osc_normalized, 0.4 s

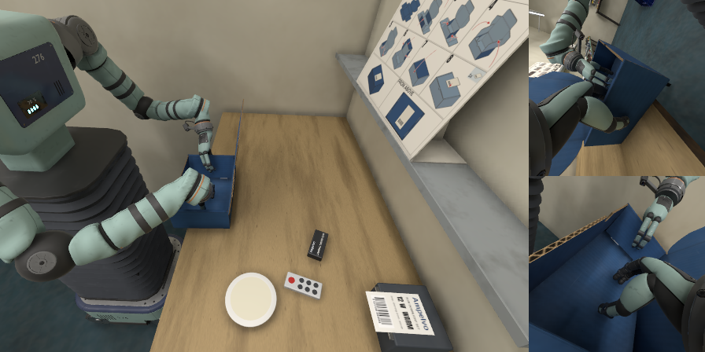R 444 -46 815, 1 0 -100, 5 100 0, 50, tips 13 8 104, 18 70 106, 3 71 105. L 436 116 843, 34 -7 -94, -4 100 -9, 31, tips 14 -28 104, 18 -72 105, 4 -71 104. Base. Camera 619 -539 1405, 1 73 -68, 100 2 3

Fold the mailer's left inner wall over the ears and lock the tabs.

[0.000, 0.000, 0.000, 0.000, 0.000, 0.000, -0.32, 0.000, 0.000, 0.000, 0.000, 0.000, 0.000, 0.000, -0.008, 0.000, 0.004, -0.029, -0.034, 0.000, 0.000, 0.000, 0.14, -0.008, 0.041, 0.008, -0.001, -0.014, 0.000, 0.000, 0.026, 0.006, 0.000, 0.000, 0.000]
